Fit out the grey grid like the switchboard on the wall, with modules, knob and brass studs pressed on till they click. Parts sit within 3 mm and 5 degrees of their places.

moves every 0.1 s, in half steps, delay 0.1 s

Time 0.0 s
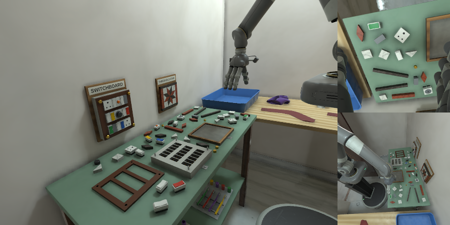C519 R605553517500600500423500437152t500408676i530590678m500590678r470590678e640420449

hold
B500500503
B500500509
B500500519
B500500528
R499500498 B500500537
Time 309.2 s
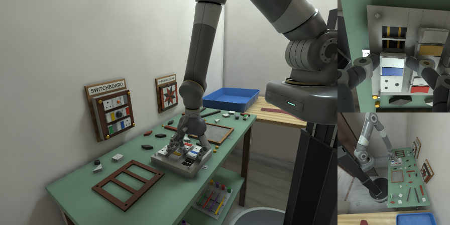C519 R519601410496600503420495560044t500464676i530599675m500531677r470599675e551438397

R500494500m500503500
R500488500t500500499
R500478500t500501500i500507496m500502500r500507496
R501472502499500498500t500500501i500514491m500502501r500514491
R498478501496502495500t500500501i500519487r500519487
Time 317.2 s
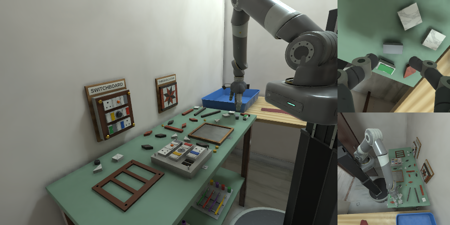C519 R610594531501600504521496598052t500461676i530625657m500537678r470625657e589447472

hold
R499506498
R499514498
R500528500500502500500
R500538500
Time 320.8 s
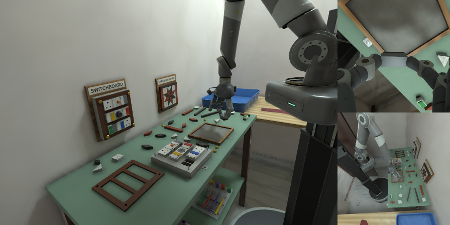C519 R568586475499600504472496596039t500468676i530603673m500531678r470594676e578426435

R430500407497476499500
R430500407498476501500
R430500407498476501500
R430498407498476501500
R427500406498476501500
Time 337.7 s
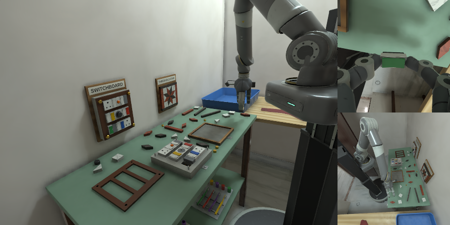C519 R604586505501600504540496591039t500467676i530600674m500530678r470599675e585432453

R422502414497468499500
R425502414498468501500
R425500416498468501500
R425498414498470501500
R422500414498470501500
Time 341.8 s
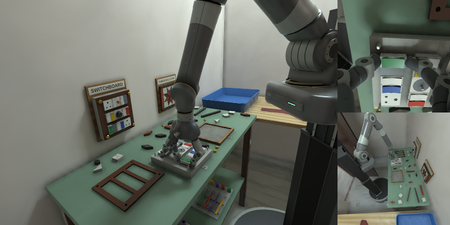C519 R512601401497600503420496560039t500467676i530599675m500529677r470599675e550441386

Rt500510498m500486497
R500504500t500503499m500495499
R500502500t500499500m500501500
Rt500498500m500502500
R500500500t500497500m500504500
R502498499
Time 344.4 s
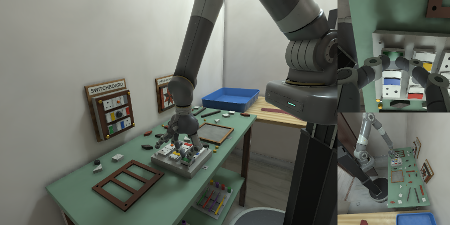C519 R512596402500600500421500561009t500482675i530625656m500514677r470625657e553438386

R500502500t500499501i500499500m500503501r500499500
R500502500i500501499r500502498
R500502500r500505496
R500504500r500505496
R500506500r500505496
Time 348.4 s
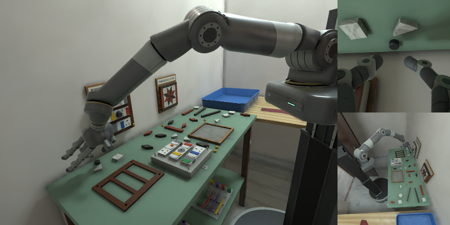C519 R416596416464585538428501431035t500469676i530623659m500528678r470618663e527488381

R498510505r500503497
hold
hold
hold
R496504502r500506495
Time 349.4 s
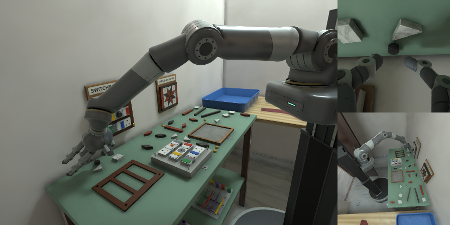C519 R413603419464585538428500431035t500469676i530623659m500528678r470620661e524497385

R482538518r500504496
R487530515r500503497
R491520509
R494512505
hold
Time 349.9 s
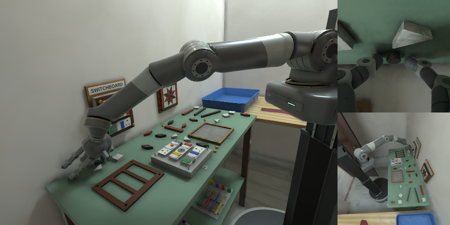C519 R410610422463585539428500431035t500470676i530623659m500528678r470624657e523508390

hold
R504498498
R506488495
R512472488
R520458481
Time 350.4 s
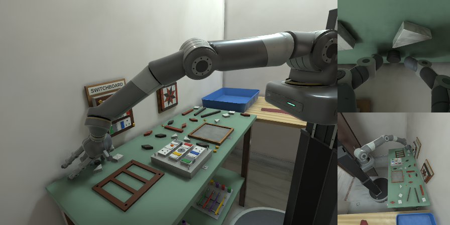C519 R411608421463585538428500431035t500470676i530623659m500528678r470624657e524502388

R521452479
R519454480e512448470
R515466486
R509480491
R503492496
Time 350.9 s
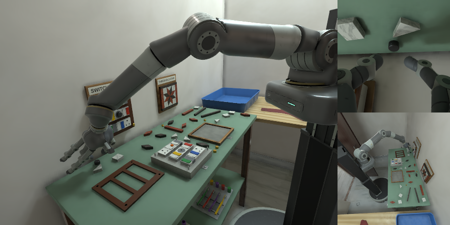C519 R416597417463585538428500430035t500470676i530623659m500528678r470624657e526489381

hold
R500500500
hold
hold
R499504503
R495510504
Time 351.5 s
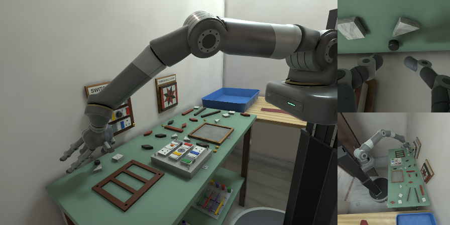C519 R416597417463585538428500431035t500470676i530623659m500528678r470624657e526490381

R491518509
R488528512
R484536517
R483542520
R485538519
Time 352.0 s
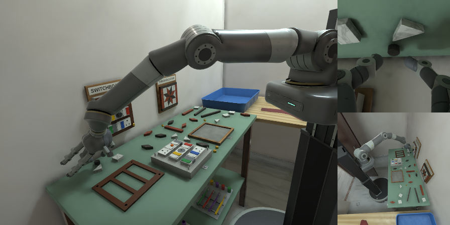C519 R412606420464585538428501431035t500470676i530623659m500528678r470624657e524501386

R487530515
R489520510
R494512505
R497506504
hold
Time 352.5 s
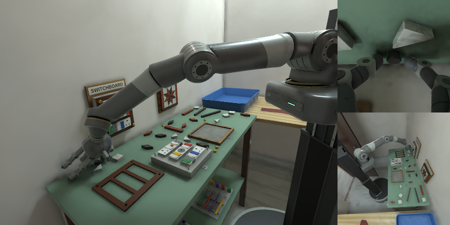C519 R410610423463585539428500431035t500470676i530623659m500528678r470624657e523508389

hold
Rt500508500i500502498m500491500
R497504504t500501500m500498500
R496506502t500506499i500500499m500492498r500497503
R498508501t500510497i500497502m500486495r500493506
Rt500513496i500494505m500482494
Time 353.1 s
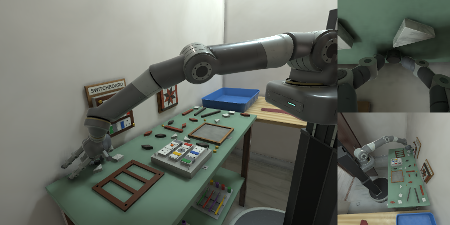C519 R409611423463585539428501431023t500474675i530619662m500520677r470622659e523509390

R499508498i500493505m500486495r500492506
R499510498t500512497i500494505r500492506
R502510499i500494504r500492506
R504506500t500511497i500495504r500492505
R505498497r500492505
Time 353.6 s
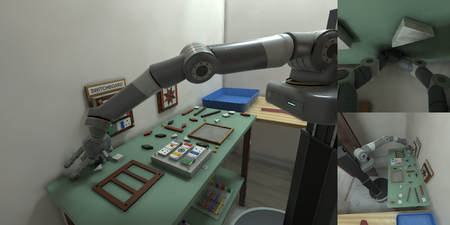C519 R409610423463585538428499431019t500476675i530613667m500518676r470610668e523508390

R508484494i500493505m500487495r500492505
R511468490i500495503r500492505
R511460490t500508497m500489496r500492504
R509462491t500505499m500495499r500495502
R505472493t500504499m500496499
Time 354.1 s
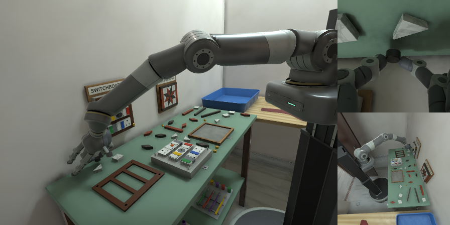C519 R411603421463585538428500430019t500476675i530603674m500519677r470598675e524498386

R505482496i500506496r500498501
Rt500504499
Rt500505499i500507495m500494499r500499500
hold
hold
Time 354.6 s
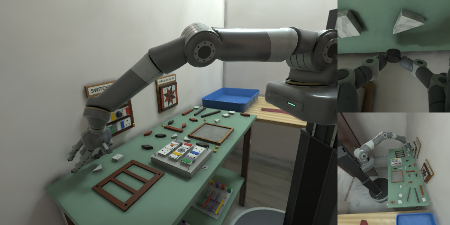C519 R412601420463585538428500431020t500476676i530603673m500520678r470596675e525496385

R504492498i500506496m500492498r500501500
R505482496
R509468491
R516456488
R528446489
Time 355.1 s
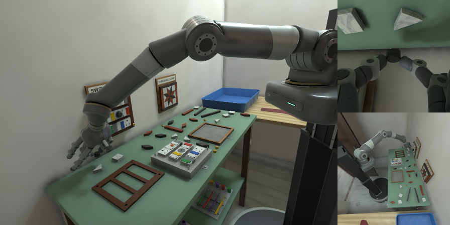C519 R414594419463585538428500430020t500476676i530605672m500519678r470598675e526488383

R544444494500502500500
R571460499
R595482502499504498500t500507498m500490496
R609494504t500506498m500491497r500499500
R614498504501504497500t500507498i500503498m500490496r500498500
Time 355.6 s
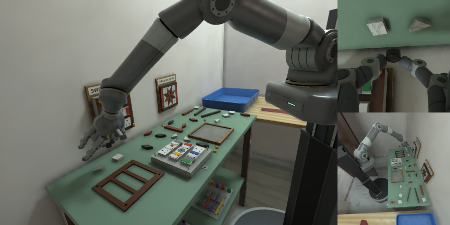C519 R435585418463585538427499432019t500476676i530605672m500519678r470597675e536465375

R616502505501506497500t500508497m500488495r500498501
R618502504502506499500t500510497m500486495
R618502504502504499500t500511496m500485494
R616500505501504497500t500512496m500484494
R616500505501506497500r500499500
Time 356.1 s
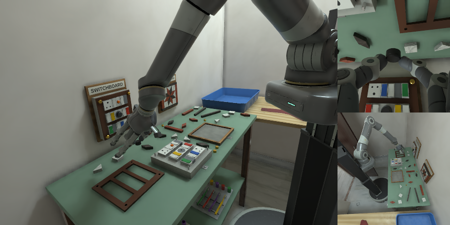C519 R468585419465585540425499434011t500480675i530605672m500514676r470596676e550451364

R616502505t500510497i500503498
R615504504501504497500t500507499m500495499
R600502504501504497500t500495503i500520485m500509505r500530481
R553502503t500495503i500516488m500510505r500524486
R512502501r500517489
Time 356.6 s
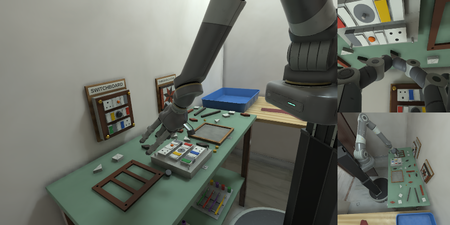C519 R494585420466585541423500437004t500484675i530616665m500511676r470615665e561446355

Rm500505502r500510492
R498500501i500505496
hold
Rt500496500i500505496m500504500
R500500496496500497500t500488500i500504496m500512500
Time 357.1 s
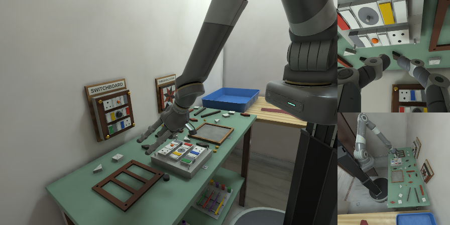C519 R494586420467585541423501437012t500481676i530622659m500517678r470624658e560446355

R501498488493500495500
R503494479488500490500
R504490467482500486500i500504496
R505488455478500482500
R503486447473500477500e498460601
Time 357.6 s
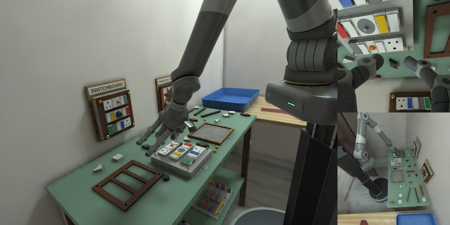C519 R495584413476592530423501437034t500470676i530621660m500528678r470624658e560436372

R506482439467500474500e498472595
R507482428461500470500e491482591
R507482428460500468500e484496581
R505484433462500472500
R504486445468500476500
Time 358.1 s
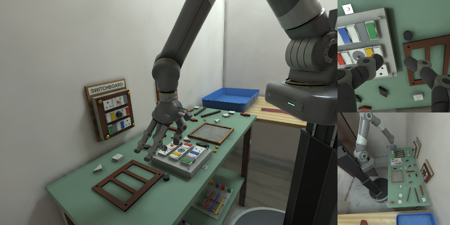C519 R498580394502600499423501436035t500470676i530621660m500528678r470624658e558433393

R505490455475502481500
R504494467480502487500
R502496481487500491500
R500498491493500495500
hold
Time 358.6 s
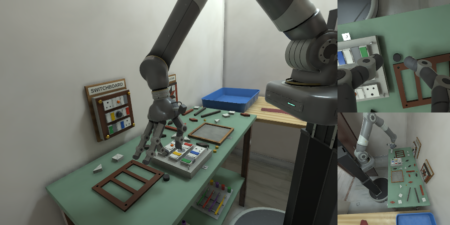C519 R499578386513598484423500436035t500470676i530621660m500528678r470624658e555435399

hold
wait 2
Rt500492502i500504496m500508502
Rt500466504i500502497m500534503r500499500
Rt500435495i500504496m500555498r500500499
Rt500423482i500502497m500569487r500497501
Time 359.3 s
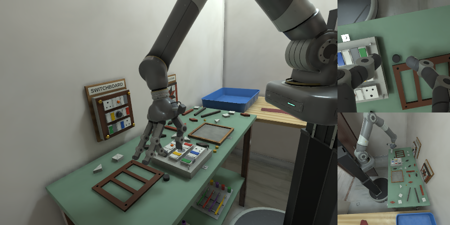C519 R499578386513598484423500437068t500454679i530620661m500546681r470622660e554435399

Rt500437476i500504495m500561479r500500498
Ri500504496m500540482
Rt500485490m500520488r500502496
Rt500492494r500500498
Rt500494496
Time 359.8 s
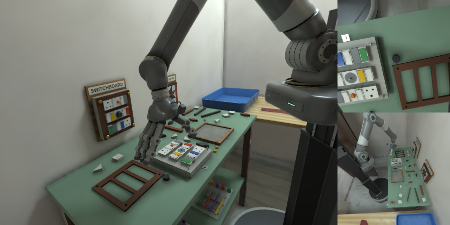C519 R499578386513598484423500437152t500386660i530619662m500617661r470619660e554435399

Rt500501502i500494503m500493506r500491507
R500494500t500512510i500488507m500486510r500485510
R500486500t500506504i500497499m500494503r500494503
R496478500502506499500t500503502
R486470503504512498500i500502496
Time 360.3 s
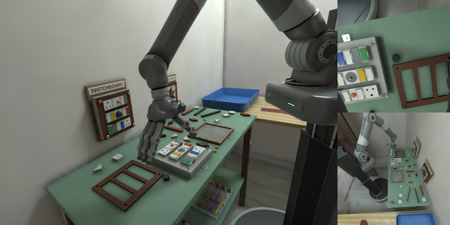C519 R499576386513598484422500437152t500390664i530609667m500608667r470608667e556434398

R470474503506524499500i500500499
R453482505511540499500
R442490504513550498500i500499500
R433496504513556500500
R429498506513562503500
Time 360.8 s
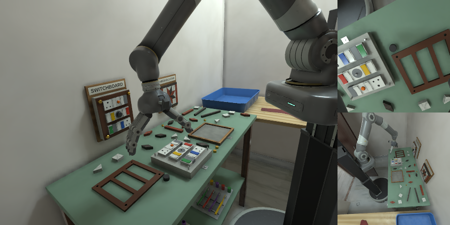C519 R487571387509599489405505468152t500388663i530610665m500610664r470611664e553437392

R428498507513562503500
R428500507513562505500
R427504505512562505500
R428514504510562506500
R432526507509560509500
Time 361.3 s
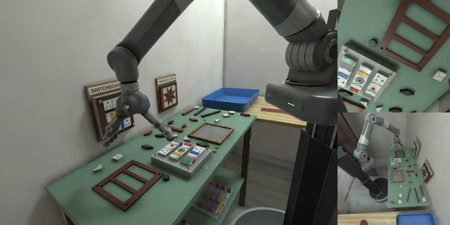C519 R466571389503600497404503529152t500388663i530610665m500611664r470611664e545448382

R445546505508548507500
R462564503505532506500
R479568503503518505500
R495560503
R501542502
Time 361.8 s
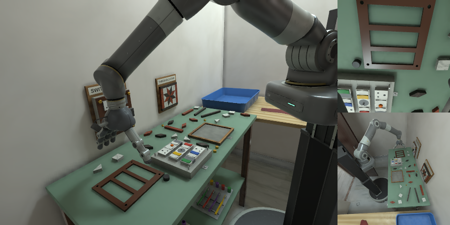C519 R455585390498600502420497559152t500388663i530610664m500611664r470611664e537462377

R500528500
R500514500
hold
hold
hold
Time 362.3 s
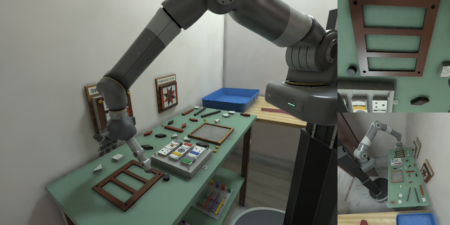C519 R455591390497600502419497559152t500388663i530610664m500611664r470611664e536464377

R500506500
R500512500
R500524500e493516495
R500534500e488524495
R500548500e485532496
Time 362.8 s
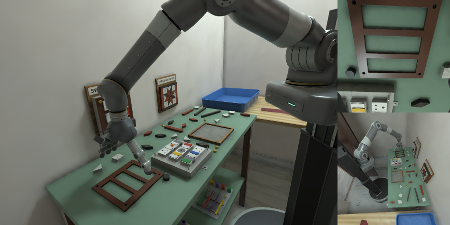C519 R455595390498600502419497559152t500388663i530610664m500611664r470611664e535467377

R498558501500498500500
R498562501
R498560501
R498550501
R500538500
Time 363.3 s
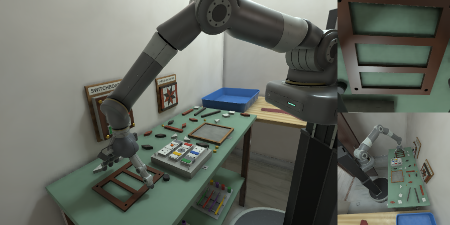C519 R455611390498600502419497558152t500388663i530610664m500611664r470611664e530478377

R500526500
R500516500
hold
R502508499501500502500
hold
